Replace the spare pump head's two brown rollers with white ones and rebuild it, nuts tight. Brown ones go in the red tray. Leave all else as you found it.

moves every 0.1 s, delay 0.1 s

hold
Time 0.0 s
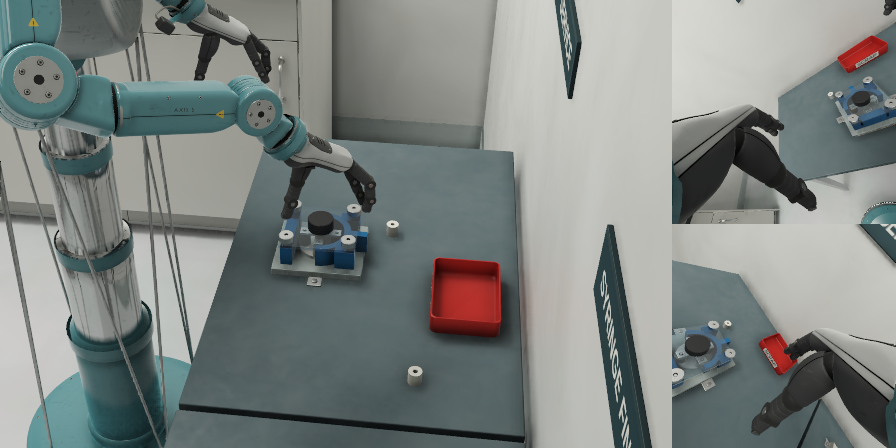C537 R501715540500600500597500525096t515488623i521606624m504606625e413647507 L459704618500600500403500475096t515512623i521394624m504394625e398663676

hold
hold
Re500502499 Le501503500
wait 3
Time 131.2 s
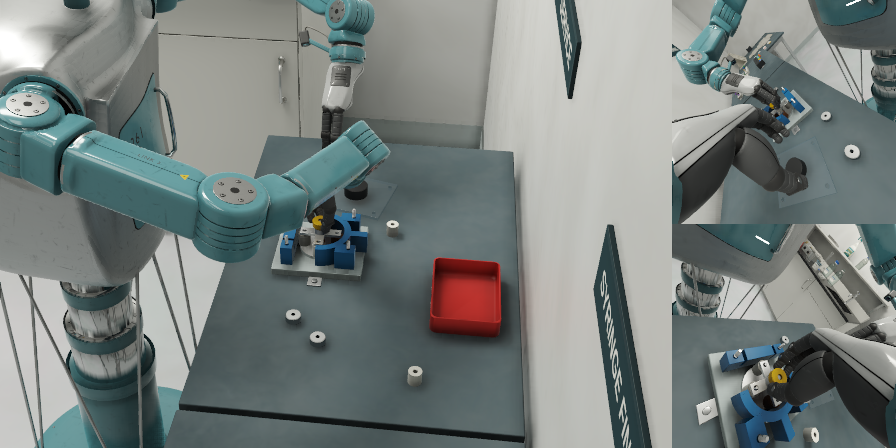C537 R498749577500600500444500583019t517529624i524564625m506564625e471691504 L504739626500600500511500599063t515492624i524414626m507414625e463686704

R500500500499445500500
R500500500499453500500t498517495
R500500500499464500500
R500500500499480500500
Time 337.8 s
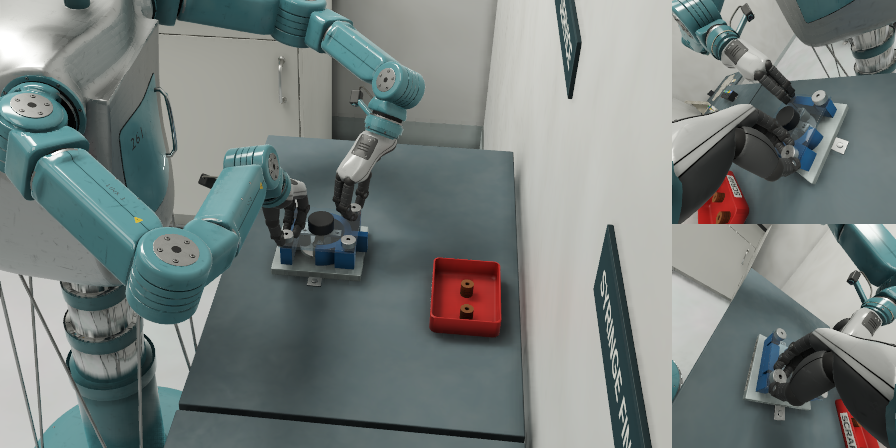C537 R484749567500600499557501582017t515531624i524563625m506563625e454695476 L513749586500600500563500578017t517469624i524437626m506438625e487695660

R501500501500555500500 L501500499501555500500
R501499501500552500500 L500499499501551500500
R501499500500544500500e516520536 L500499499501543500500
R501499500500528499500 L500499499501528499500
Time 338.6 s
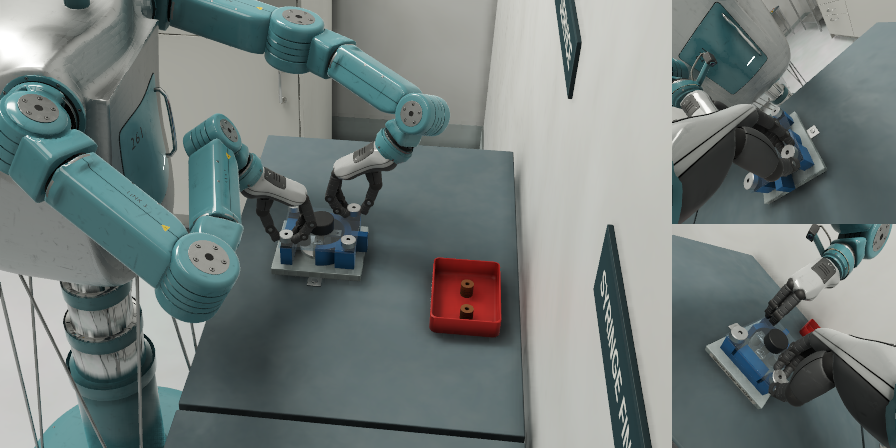C537 R484749567501600500600499506017t515531624i524563625m506563625e459709492 L513749586500600499600500499016t516469624i524437625m507437626e486691627

R501500500499497501500t500502500i500499500m500499500 L500499499501497500500t500498500i500501500m500502500
R501500500499484501500t500499500i500501500m500501500 L500499499501485500500t500501500i500499500m500499500
R501500500500470500500t500499500i500502500m500502500 L500500500501470500500t500501500i500499500m500499500
R500500500500456500500t500499500i500502500m500502500 L500500500501456500500t500502500i500498500m500498500e506506554
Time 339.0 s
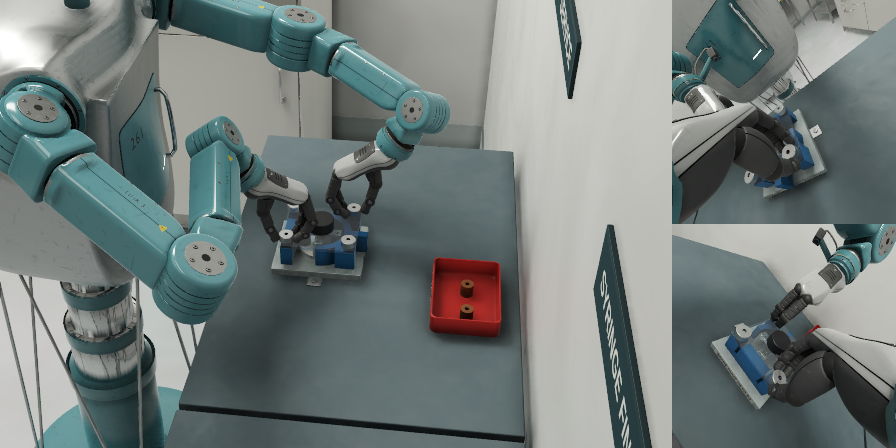C537 R484749567500600500598500521020t515528624i524564625m506563625e459708490 L513749586500600500599500514020t516470625i525435626m507436626e487691630

R500501499500447500500t499499500i500503500m500503500 L500500501500448500500t500502500i500498500m500498500
R500500499500448500500t499498500e492466474 L500500501500448500500t500504500i499497500m500496500
R500500499500452501500 L499500501500452500500
R501500499500455501500t500499500m500502500 L499500501499455500500
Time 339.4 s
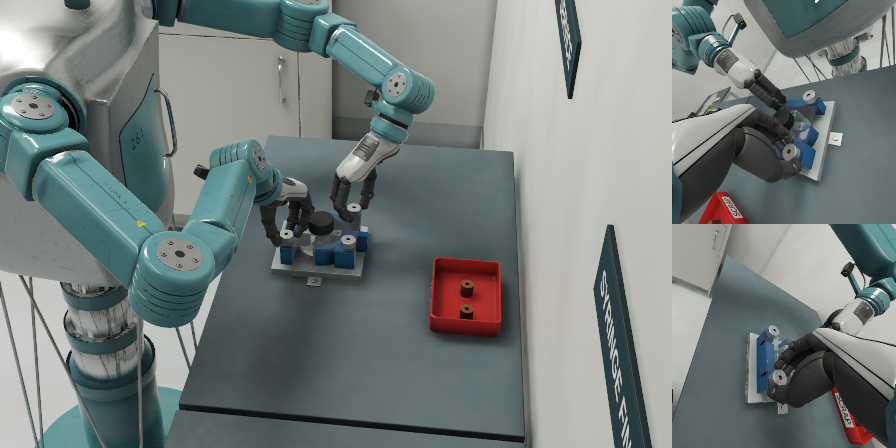C537 R484749567500600499560501580025t515527624i524567625m506566625e454697477 L513749586501600501566499576026t516473625i525432626m507432626e488694653

R502500499501457500500i500501500 L499500500499456500500e491497541
R501500500501458500500t501499500 L499500500499458500500
R501500500500458500500i500501500 L499500500499459500500t499500500
R500500500500458500500e514511520 L500500500499458501500
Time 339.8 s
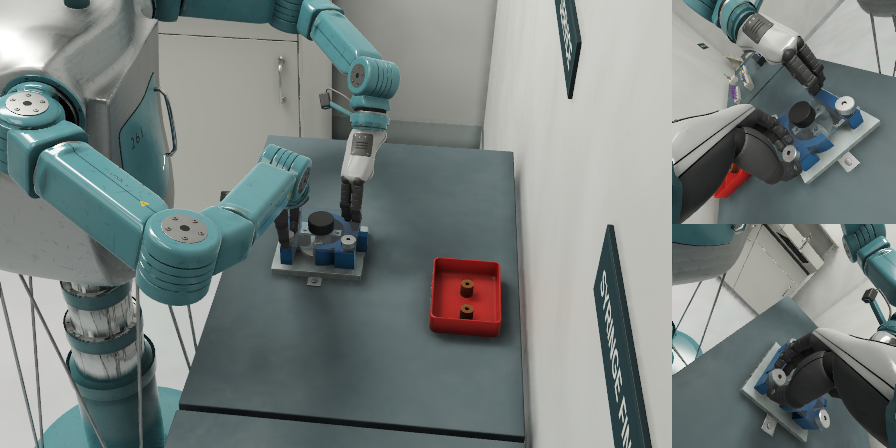C537 R484749567500600499501501600027t515526624i524567625m506568625e457689478 L513749586501600501508499600028t516475625i524431626m507431626e484693671

R500500500500458500500 L499500500500458501500e493507514
R500500500500455500500 L499500499500456501500e489531505
R500500501500451500500 L500500499500451500500e488544494
R500500501500452500500 L502500500500451499500
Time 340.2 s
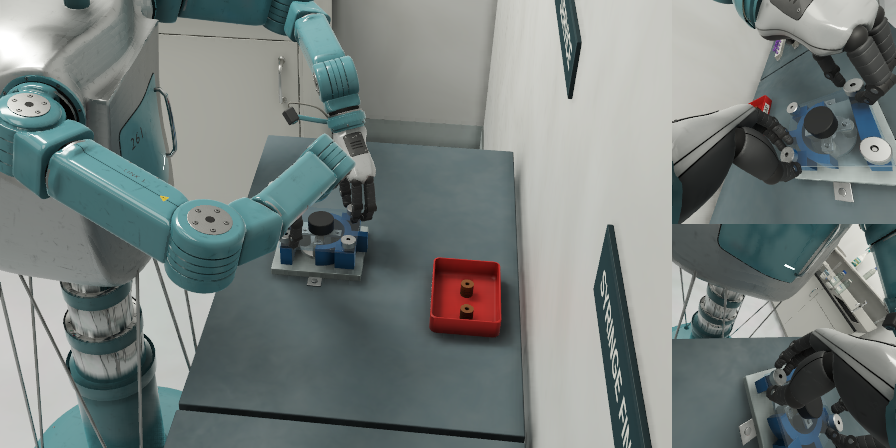C537 R484749567500600500441500581028t515525624i524568625m506568625e463692488 L512749586499600501448499585029t515475625i524431626m507431626e481697676

R500500500499458500500 L502500500500456499500
R500500500499470500500 L501499500500469499500
R500500500500486500500 L500500500500485499500
hold
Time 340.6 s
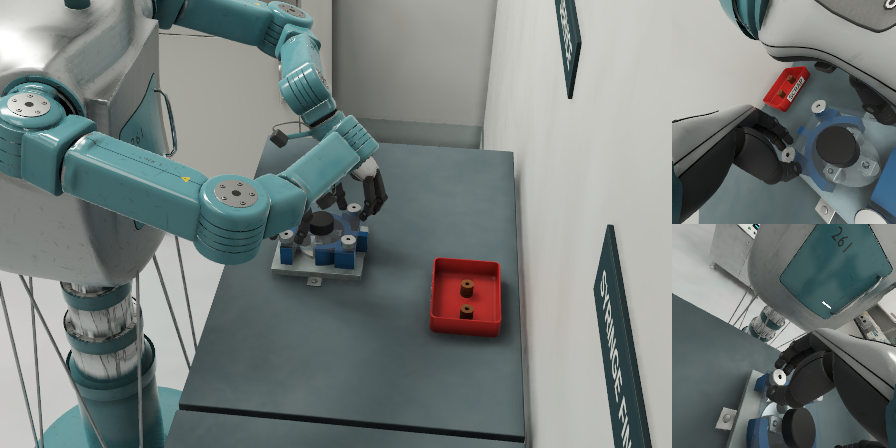C537 R484749567500600500408500540028t515525624i524568625m506568625e470693502 L513749586500600500411500546029t515475625i524431626m507431626e479708670

hold
L500500500
Rt500503500i500498500m500498500 Lt500497500i500504500m500504500
Rt500505500i500493500m500492500 L500500500500501501500t500494500i500507500m500507500
R500500500499501499500i500491500m500495500 L500500500500502501500
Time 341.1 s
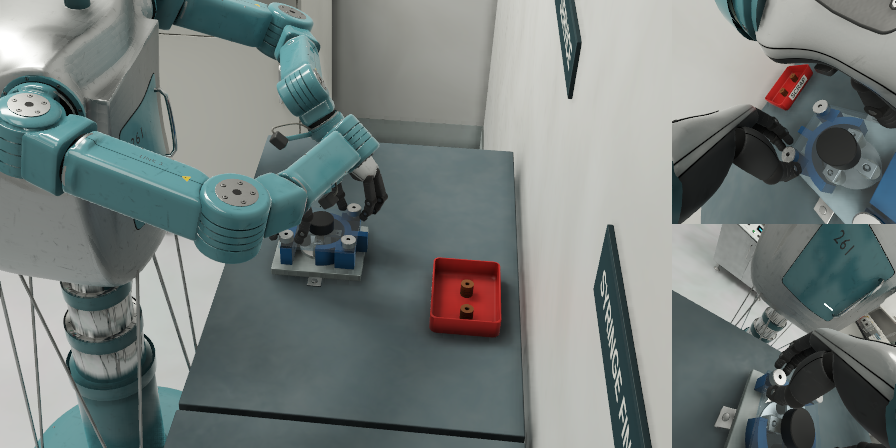C537 R484749567500600500408500539027t515526624i524568625m506568625e471693503 L513749586500600500411500545027t515474625i524432626m507432626e479708670

R500500500499502499500t500504500i500496500m500495500 L501500500500503500500t500500499i500507500m500507500
R501500500500505500500t500502499i499499499m500499499 L501500500500505500500t501496499i499502499m499503499
R501501499500517500500t501509497i499497498m500496498e494499485 L500501500500516500500t501488497i499504498m499505497
R500501499500530500500t501514496i498493498m500493497 L500500500500530500500t501481495i498506497m499506496
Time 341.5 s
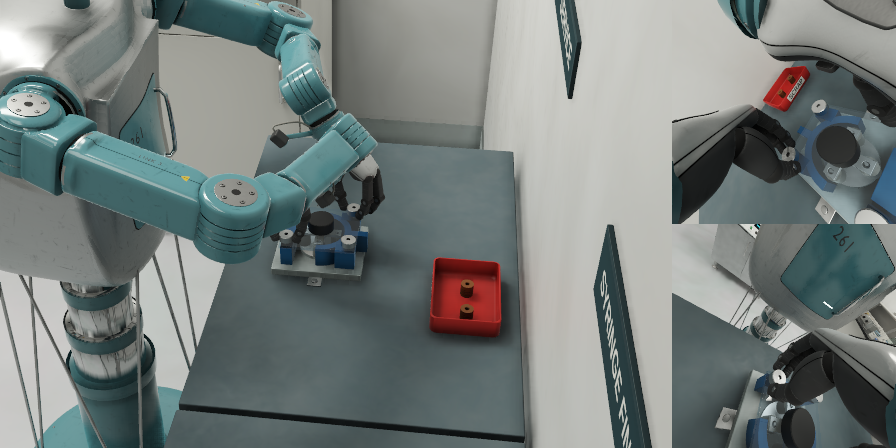C537 R484749567500600499409500542019t515529625i525563626m506564626e470692502 L513749586500600500413500549019t515473624i524439626m507438627e479708670

R500500500500540500500t501515496i498491498m500491497 L500500500500540500500i499507498m500506497
R500500500501546500500e480499463 L501500500500545500500t500482495i499508498m500508497e504480511
R500500499501547500500 L501500500499547500500t500483495
R501500499501546500500t502516495 L501500500499547500500
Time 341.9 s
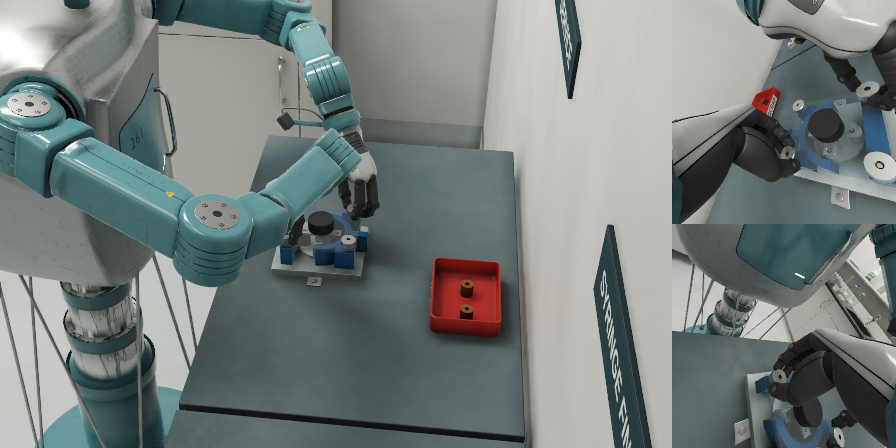C537 R484749567500600499444501583017t515531624i524562625m507562625e464692489 L512749586500600501450499587017t516470624i524438625m506438625e480702676

R501500500500546500500t502515495 L502500500500546500500
R500500500500545500500 L502500500500545500500
R500500500501543500500 L502499500500544501500
R500500500501543500500e489510491 L501500499500544501500
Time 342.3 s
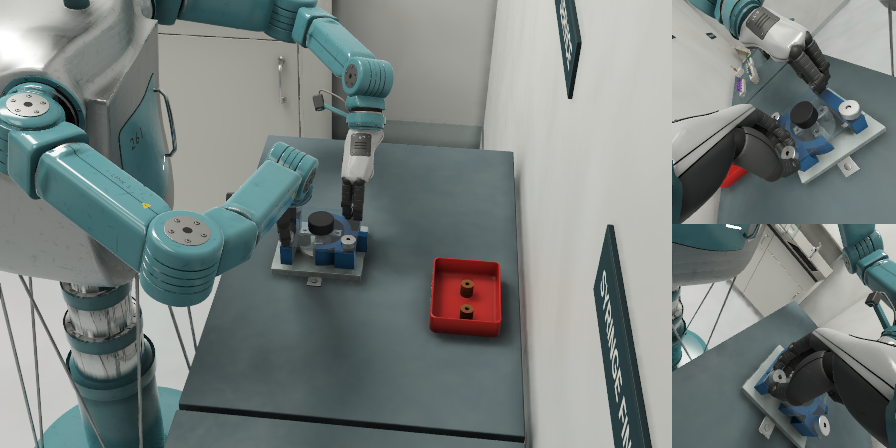C537 R484749567500600499508501600017t515531624i524563625m507563625e457690478 L512749586500600501514499599017t516470624i524438626m506438625e483699670

R500500500500545500500 L501500499500546500500
R500500500500547500500 L501499499500547500500
R501500500500551500500 L501500499500551500500e507484442
R501500500500555500500 L501500499500555500500
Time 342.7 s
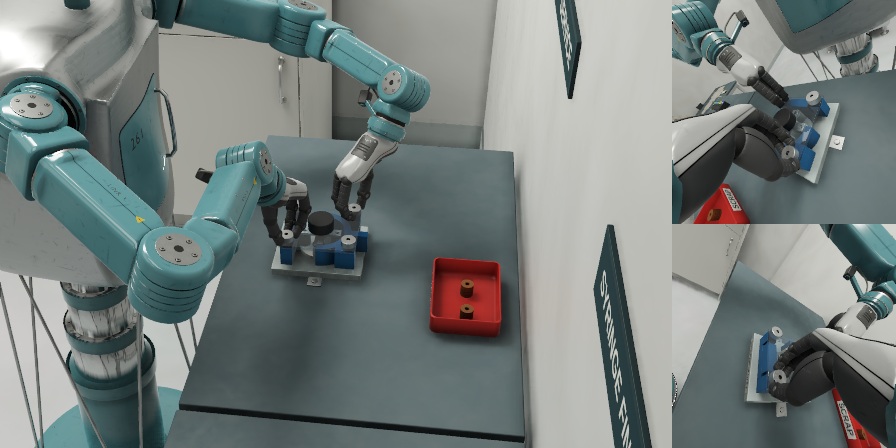C537 R484749567500600499566501575017t515531624i524562625m507563625e454696477 L513749586500600500572500569016t516470624i524438626m506438626e487698653

R501500500500551499500 L501499499500550500500t499484495i498509497
R501499500500541499500 L500499499500541500500e494485451
R501499500500525500500 L500499499501525500500
hold
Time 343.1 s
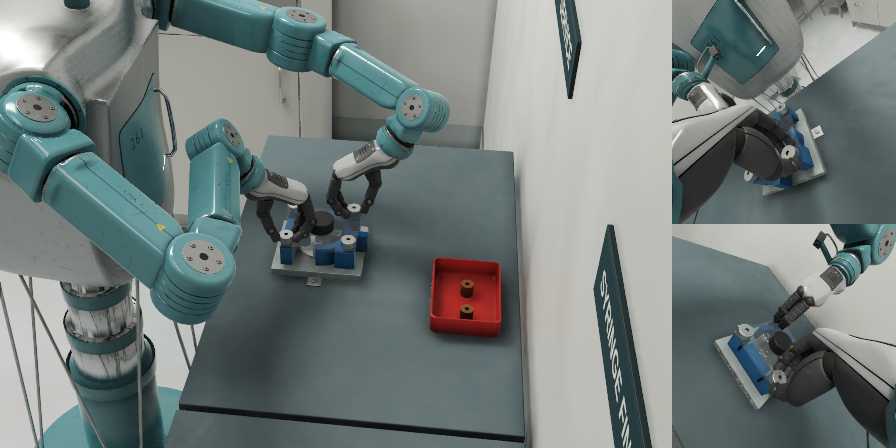C537 R484749567500600500599500514017t515530624i524562625m507562625e459707490 L513749586499600499600501507016t516469624i524438626m506438626e487691630

R501500500499502500500
hold
hold
Rt502509498i499496499m499496498 Lt499491497i499505498m500505498
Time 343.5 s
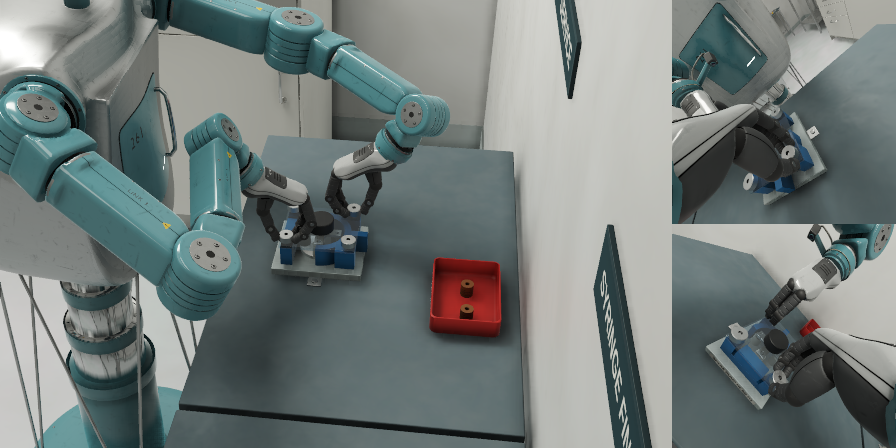C537 R484749567500600500600500506017t515530624i524562625m507562625e460708493 L513749586499600500600501499016t516469624i524438626m506438626e486690626

R500499500500497500500t500501500i500499500m500499500 L501499499500497499500t500499500i500501500m500501500
R500499500500484500500t500499500i500501500m500501500 L501499499500485499500t500501500i500499500m500499500
R500500499500470500500t500499500i500502500m501502500e491482473 L500500499500470500500t500502500i500499500m500499500
R500501499500456501500t500499500i500502500m500503500 L500500500500456500500t500502500i499499500m500499500e507507553
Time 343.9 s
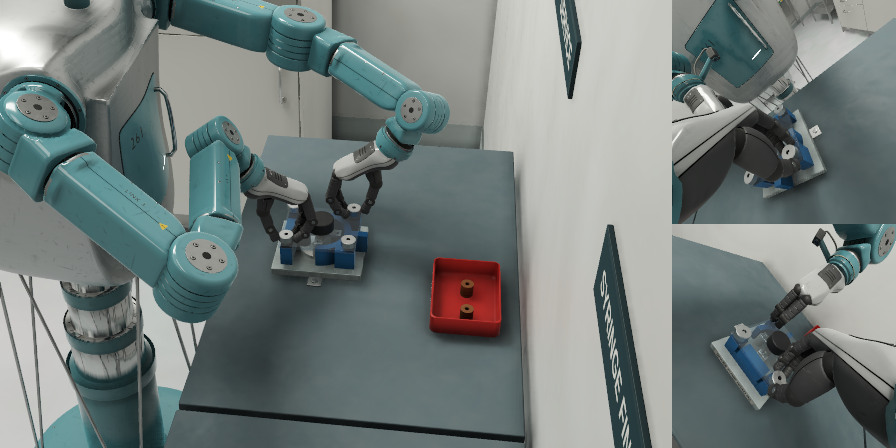C537 R484749567501600500598500521020t515528624i524563626m506563625e459707490 L513749586500600500599500513020t516470624i525435626m506436626e487691630

R500501500499447501500t500498500i500503500m500503500 L500500500500447500500t500503500i499498500m500498500
R500500500500448500500t499497500i500503500m500503500e491469476 L500500501500447500500t500504500i499496499m500495499
R499500499501452500500t500498500i500503500m500503500 L499500501500451501500t500503500
R500500499501455501500 L499500501499454501500i500498499m500498499e493500548
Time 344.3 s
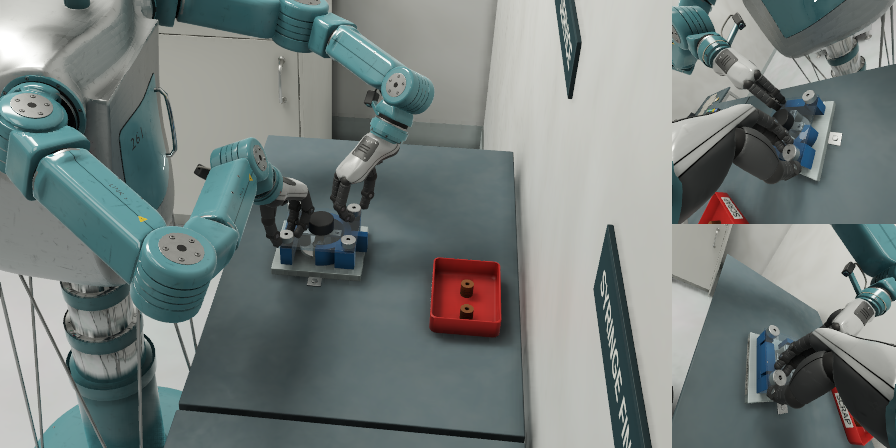C537 R484749567500600499560501580026t515526624i524567626m507567625e455695478 L513749586501600501566499575027t515474624i524432626m506432626e488694653

R501499499500457501500 L499499500499456500500
R501499500500458500500 L499499500499458500500i500501500
R501500500501458500500 L499500500499459500500
R500500501501458500500e513512519 L500500500500458500500
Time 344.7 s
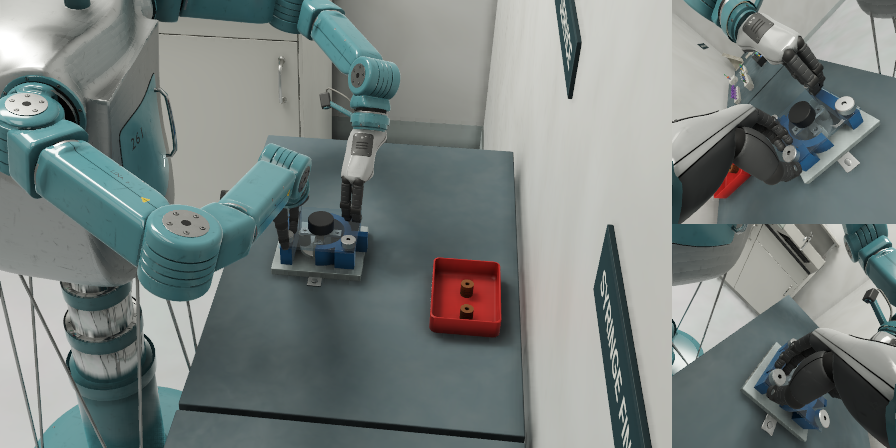C537 R484749567501600499501501600028t515526624i524568626m507568626e457687478 L513749586500600501508499600028t515475624i524431625m506431625e485693671

R500500501500458500500 L499500500500458501500e493506514
R500500500499455500500 L499500499499456501500e489531506
R500500500499451500500 L500501500500452500500e487545496
R500500501500452500500 L502499500500452499500
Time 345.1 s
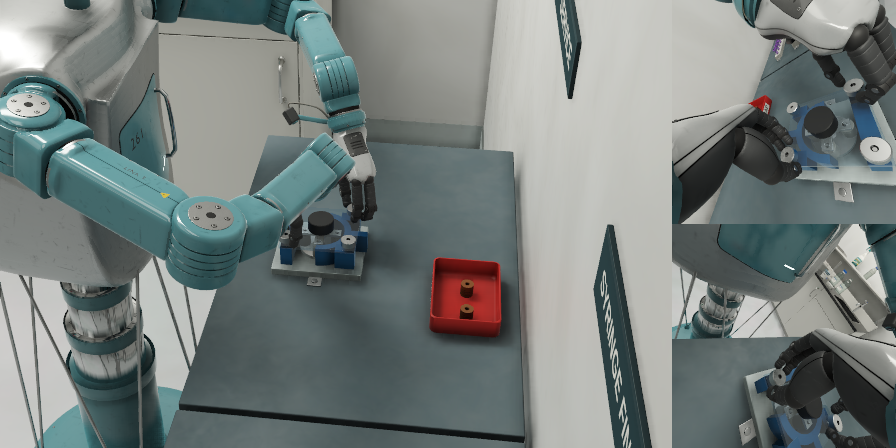C537 R484749567500600500441501581028t515526624i524568626m507568626e464691488 L512749586499600501448499585028t515475624i524432625m506431625e481697677

R500500500500458500500 L502499500500456499500
R500501500500470500500 L501499500500468499500
R500501500499486500500 L500500500500485499500
R500500500499496500500 L500500500500496500500
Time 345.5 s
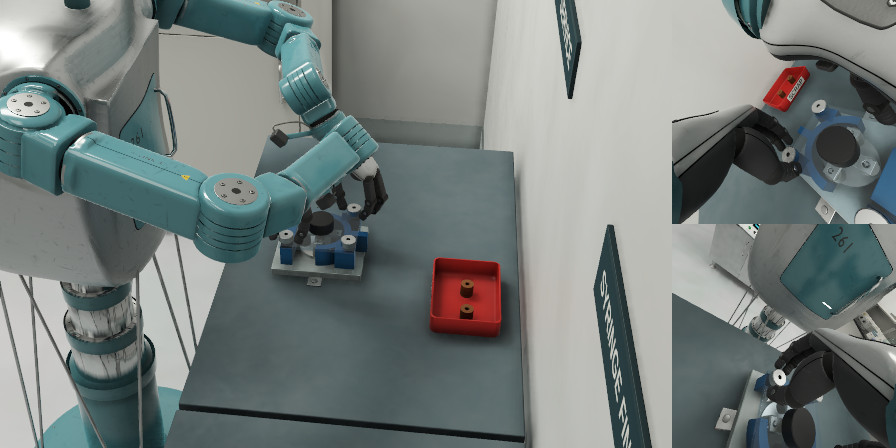C537 R484749567500600500408500540028t515526624i524568626m507568626e471692502 L513748586500600500411500546028t515475624i524432625m506431625e479707671

hold
hold
R500500500500501499500t500503500i500496500m500497500 L500501500t500497500i500502500m500502500
R500500500500502499500t500506500i500494500m500494500 L500501500501502500500t500492500i500507500m500508500
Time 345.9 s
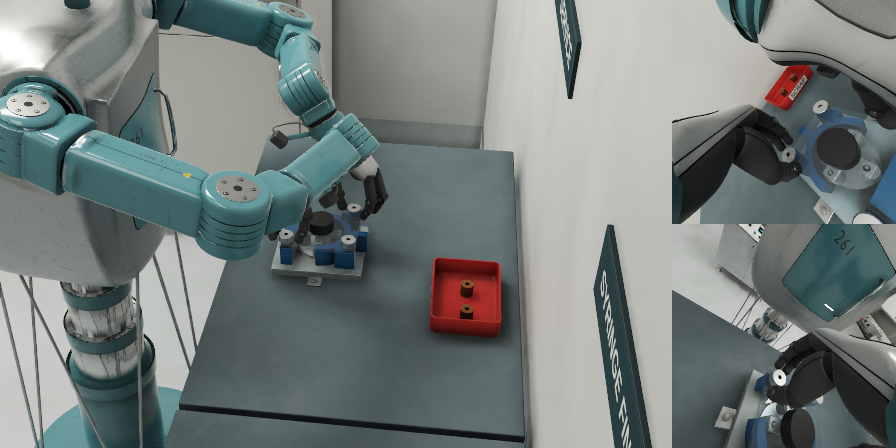C537 R484749567500600500408500538028t515526624i524568626m507568626e471692503 L513749586500600500411500545028t515475624i524432625m506431625e480708670

R501500500500503500500i500494500 L500501500501503500500t500499500i500501500m500500501
R501500500500506500500t500505500i500494500m500494500 L501500500500506500500t500494498i500501499m500501499
R500501500500517500500t500503499i499497499m500498499 L501500500500517500500t501489497i499502499m500503498
R500501499500529500500t501509497i499494497m499495497e489499474 L501500500500529500500t501484495i499506498m500506497
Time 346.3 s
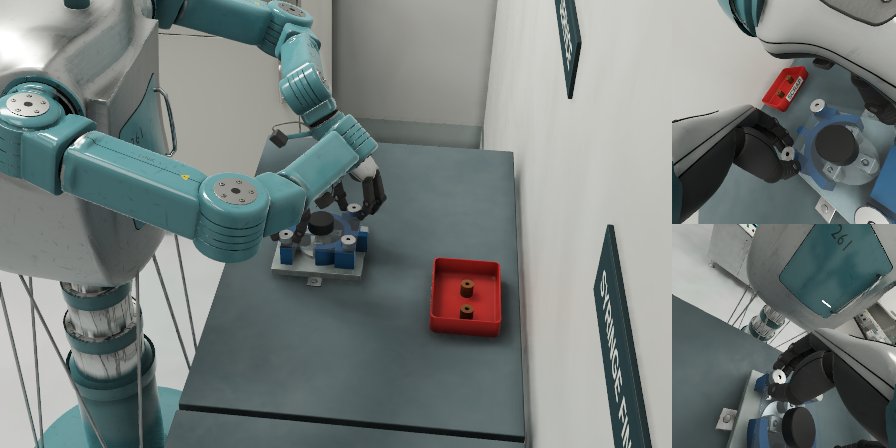C537 R484749567500600499411501546019t515530625i524563626m507564626e470692502 L512749586500600501415499552021t516471624i524435625m506435625e479707670

R501501499500540500500t502515495i498492497m499493496 L501500500500539500500
R501500499501545500500t503517495m499492497 L502500500499546500500t500485496i500505499m500505499e503479512
R500500500501547500500i498491497 L502499500499548500500
R500500500501547500500t502515495 L502499500499547500500t499486496m499505498
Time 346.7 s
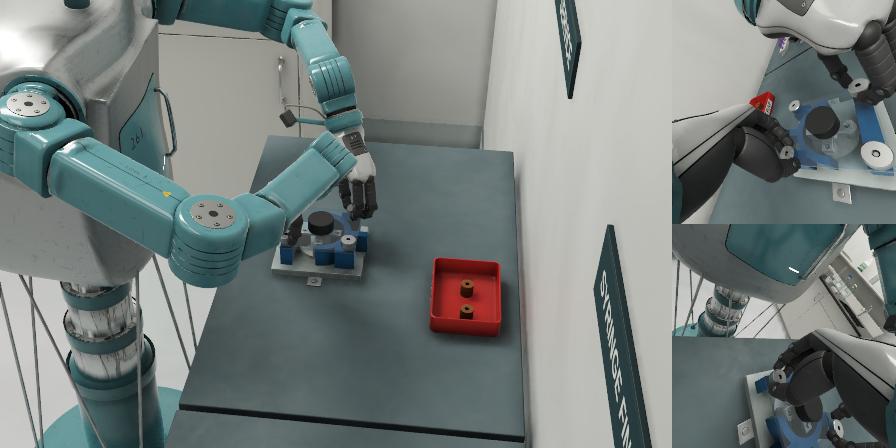C537 R484749567501600499451501587017t515531624i524563626m506563625e465691489 L512749586500600501458499591017t517469624i524437624m507436624e480702676

R500500500501546500500e483489474 L502499499499546501500i499505499m499506498
R500499500501544500500 L502499499499544501500
R500499500501542500500e488500487 L502499498499543500500
R500500500500542501500 L502499498500543500500
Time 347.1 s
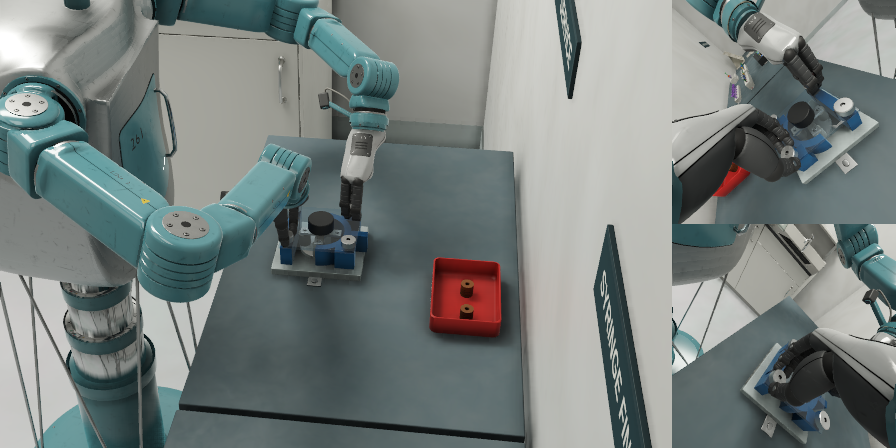C537 R484749567501600499515501599017t515531624i524563625m506562625e457688478 L512749586499600501522500598017t518469624i524437625m506436624e483699671

R500500500500543501500 L502499498500544500500
R501500500501545500500 L501500498499545500500
R501500500501549499500 L501500498499549500500t497487496i499506498e507486446
R501500500500554500500 L501500498500554500500
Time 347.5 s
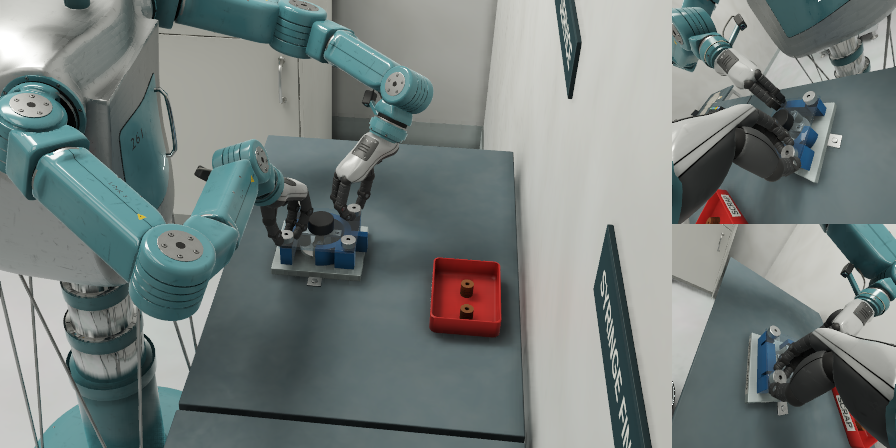C537 R484749567500600500571500571017t515531624i524562625m506562625e455694477 L513749586500600500576500565017t518468624i524436625m506436624e487698654

R501499500500552500500 L501499498500551500500
R501499500500544499500 L500499498500543500500e494484448
R501499500500528499500 L500499498500528500500t496488496
R501499500499512500500
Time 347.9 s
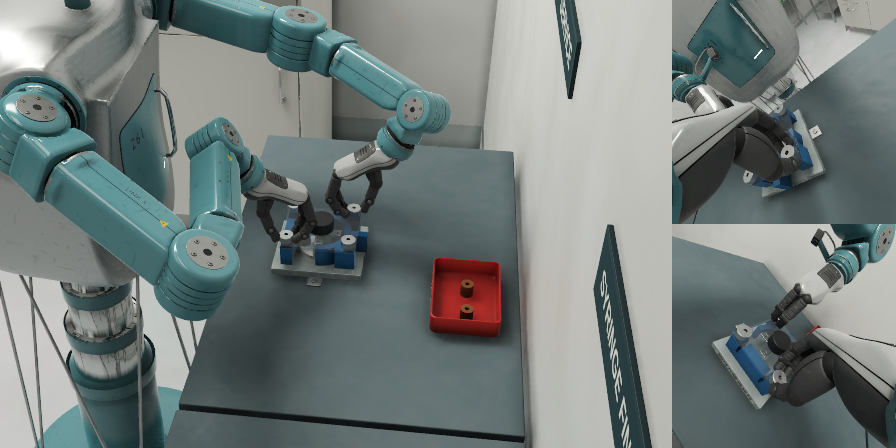C537 R484749567501600501599499511017t515531624i524562625m506562625e460705489 L513749586499600500600501504017t518468624i524436625m506436625e487692630

L500499498500503499500
hold
hold
Rt501511497i499495499m500496498 Lt497492498i499504499m500504499
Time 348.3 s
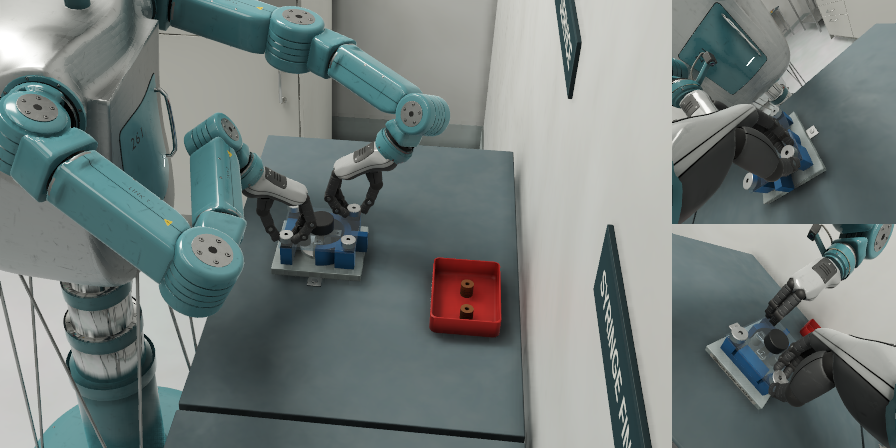C537 R484749567500600500600500506017t515530624i523562625m506562625e461707492 L513749586500600500600500499017t517468624i524436625m506436625e487690627

R501499499500497500500t500503500i500499500m500499500 L500499498500497500500t499498500i500501500m500501500
R501499499500485500500t500499500i500501500m500501500 L500499498500485500500t500501500i500499500m500499500
R500500499500470500500t500499500i500501500m500502500e490483473 L500500498500470500500t500501500i500499500m500499500
R500501499499456500500t500499500i500502500m500503500 L500500499500456500500t500502500i500498500m500498500e507507553
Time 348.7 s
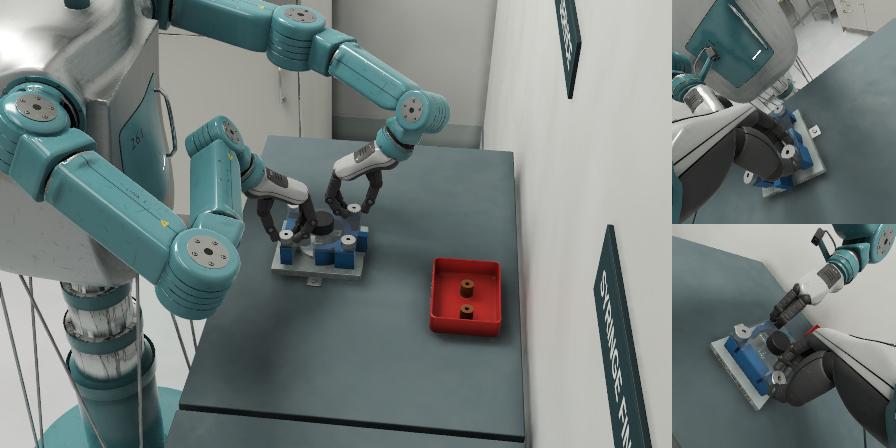C537 R484749567500600500598500520020t515528624i524563625m506563625e460706490 L513749586500600500599500513020t517470624i524434625m506435625e487691630

R500501499499447501500t499498500i500503500m500503500 L500500501500447500500m500498500
R499500500500447501500i500503500m500503500e489468474 L499500501500448500500
R499500500501451501500 L499500501499452500500
R500500499501455500500t500499500i500502500m500502500 L499500500499455500500t500502500i500501500e492500547
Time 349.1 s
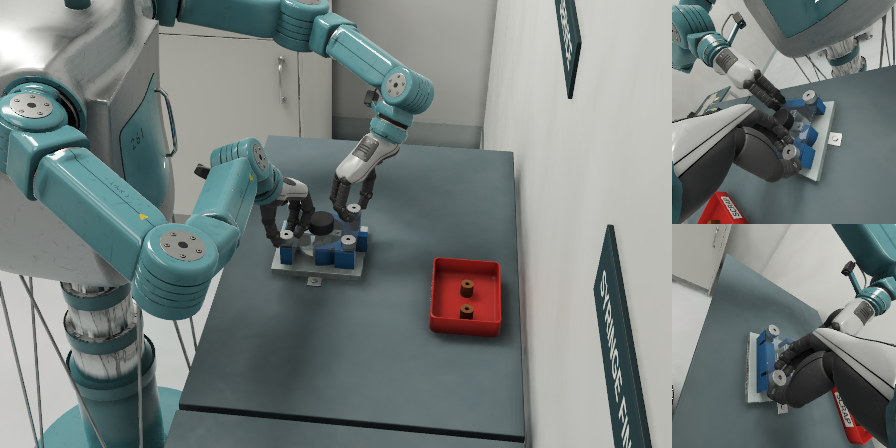C537 R484749567500600498560501580025t514526624i524566625m506567625e455694478 L513749586501600501566499576023t517471624i524433625m506433625e488694653

R501500499501458500500 L500500500499457501500
R502499500500460500500t501499500m501501500 L500499500499459501500
R501500500500460500500e511507514 L499500501500460500500
R500500501500458500500e511521518 L499500500500459500500t499500500i500499500
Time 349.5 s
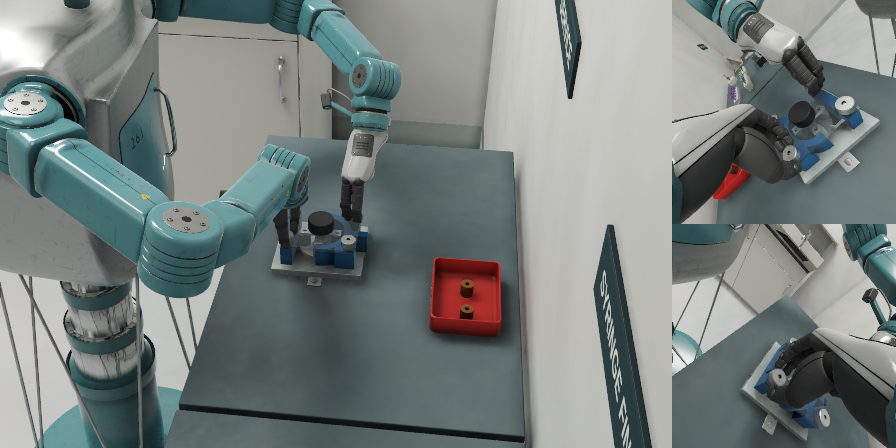C537 R485749567501600499503501600027t515526624i524568625m506568625e458686478 L513749586500600501509499600025t517473624i524434625m506433625e485693670

R499500500500457501500 L499500499499459500500m500499500e493504515
R500500500500455501500 L499500499499456500500t499501500e489528507
R500500501500452500500 L500500500500452500500i500499500e488543496
R500500501500453500500 L502500501500451500500
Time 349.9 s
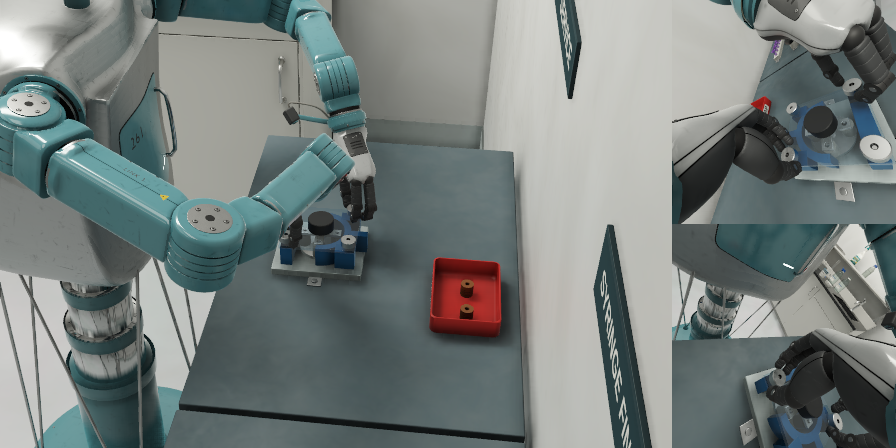C537 R484749567500600500442500582028t515525624i524568625m507568625e463692488 L512749586500600501450499586026t516474624i524433625m506432625e481696677

R501500500500457500500 L502500500500456500500
R500500499500468500500 L501499500500467499500t499501500m501500500
R500500500499484499500 L500500500500483499500
hold
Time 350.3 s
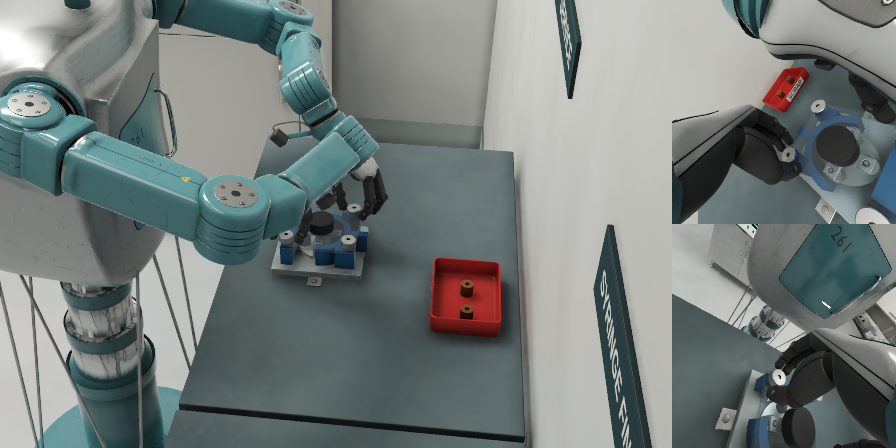C537 R484749567500600500408500540028t515525624i524568625m507568625e470692502 L513749586500600500412500547027t516474624i524432625m506432625e480707671

hold
R500500499500500500500
hold
hold
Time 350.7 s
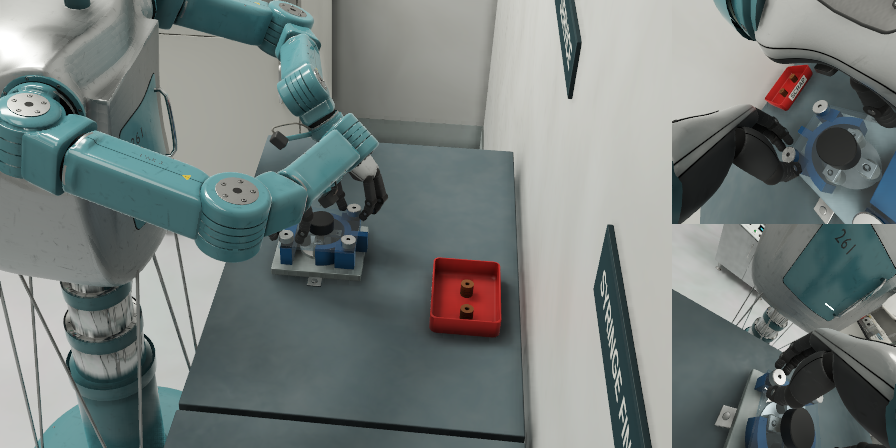C537 R485749567501600500408501539028t515525624i524568625m507568625e471692503 L513749586500600500411500546028t515475624i524432625m507432625e480707670

R499501500500501500500t500503500i500498500m500498500 Lt500498500i500502500m500502500
R499501501500502500500t500505500i500495500m500495500 L500500500500501501500t500495500i500505500m500505500
R500500500500503500500t500505500i500495500m500495500 L500500500500502501500
R500500500500505500500t500505500i500495500m500495500 L501500500500505500500t500501500i500505500m500505500
R500500500500517500500t500501500i500499500m500499500 L501500500500517500500t500501500i500505500m500505500
